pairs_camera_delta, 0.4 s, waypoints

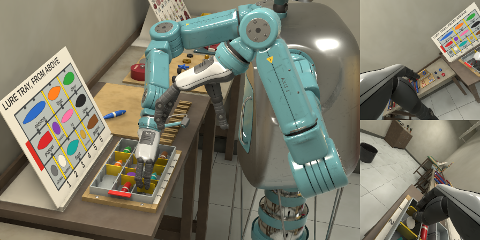R -89 163 1559, -10 93 36, -22 33 -92, 0, tips 15 39 124, 21 53 126, 4 53 126. L 24 3 1130, -5 89 45, 100 5 2, 96, tips 15 12 123, 21 -106 124, 4 -106 125. Base. Camera 900, 5 -89 -45

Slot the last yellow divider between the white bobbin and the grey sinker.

R: position x=+0 y=+0 z=+0 grip=+6 thumb thumb_x=+0 thumb_y=-4 thumb_z=+0 index index_x=+0 index_y=+4 index_z=+0 middle middle_x=+0 middle_y=+3 middle_z=+0 | base forward=+0 left=+0 turn_left=+0.0
